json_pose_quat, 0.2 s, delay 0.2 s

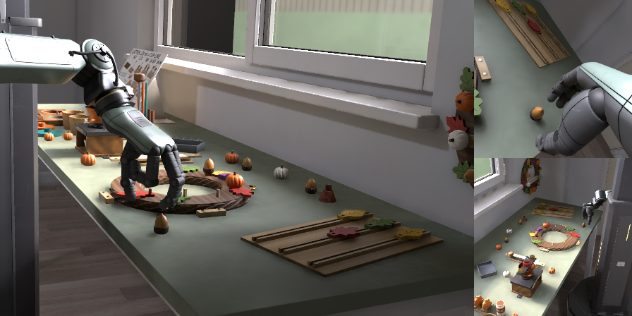R 185 189 71, 0 0 -100, 97 25 0, 61, tips 19 16 149, 31 96 150, 8 96 150, -14 48 80. Base. Camera 1035 -559 380, -64 74 -20, 75 66 5
{"arm": {"position": [0.185, 0.189, 0.071], "rotation": [0.001, -0.613, -0.790, 0.000], "gripper": 0.061, "thumb": [0.019, 0.016, 0.149], "index": [0.031, 0.096, 0.150], "middle": [0.008, 0.096, 0.150], "ring": [-0.014, 0.048, 0.080]}, "base": [0.000, 0.000, 0.000]}

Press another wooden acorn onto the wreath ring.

{"arm": {"position": [0.199, 0.203, 0.055], "rotation": [0.000, -0.613, -0.790, 0.000], "gripper": 0.037, "thumb": [0.019, 0.031, 0.149], "index": [0.031, 0.083, 0.150], "middle": [0.008, 0.083, 0.150], "ring": [-0.014, 0.048, 0.079]}}
